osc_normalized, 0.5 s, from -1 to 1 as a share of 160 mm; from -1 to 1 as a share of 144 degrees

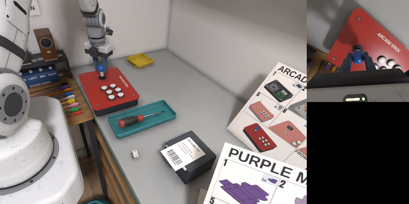R 369 444 99, 1 0 -100, 66 -76 0, 32. Base. Camera 184 -346 554, 40 66 -63, 88 -48 6

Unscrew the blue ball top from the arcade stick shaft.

[0.000, 0.000, 0.000, 0.000, -0.001, 0.003, 0.21, 0.000, 0.000, 0.000]
